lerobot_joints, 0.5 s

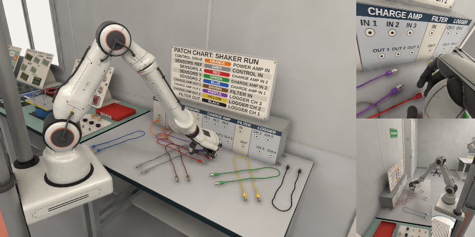R joints 13 26 122 -31 -14 59, 663 -64 27, 17 29 -94, 90 -43 3, 29, tips 23 32 155, 23 102 156, 9 62 105, -14 57 94, -30 55 84. Torso joints 501. Base. Camera -87 -875 705, 54 74 -41, 82 -58 3
{"j1.pos": 12.9, "j2.pos": 26.5, "j3.pos": 121.7, "j4.pos": -31.0, "j5.pos": -14.3, "j6.pos": 59.2, "grip.pos": 21, "thumb_x.pos": 23.3, "thumb_y.pos": 31.6, "thumb_z.pos": 154.7, "index_x.pos": 23.2, "index_y.pos": 101.6, "index_z.pos": 156.3, "middle_x.pos": 9.1, "middle_y.pos": 61.8, "middle_z.pos": 105.4, "ring_x.pos": -13.9, "ring_y.pos": 56.9, "ring_z.pos": 93.6, "little_x.pos": -30.1, "little_y.pos": 55.3, "little_z.pos": 84.4, "t1.pos": 501.5, "forward.pos": 0.0, "left.pos": 0.0, "turn_left.pos": 0.0}

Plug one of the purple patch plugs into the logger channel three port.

{"j1.pos": 12.8, "j2.pos": 31.2, "j3.pos": 121.2, "j4.pos": -21.0, "j5.pos": -19.6, "j6.pos": 53.2, "grip.pos": 21, "thumb_x.pos": 23.6, "thumb_y.pos": 32.0, "thumb_z.pos": 154.5, "index_x.pos": 22.8, "index_y.pos": 101.7, "index_z.pos": 156.8, "middle_x.pos": 9.1, "middle_y.pos": 61.8, "middle_z.pos": 105.0, "ring_x.pos": -14.0, "ring_y.pos": 56.9, "ring_z.pos": 93.6, "little_x.pos": -30.5, "little_y.pos": 55.2, "little_z.pos": 84.8, "t1.pos": 501.4, "forward.pos": 0.0, "left.pos": 0.0, "turn_left.pos": 0.0}
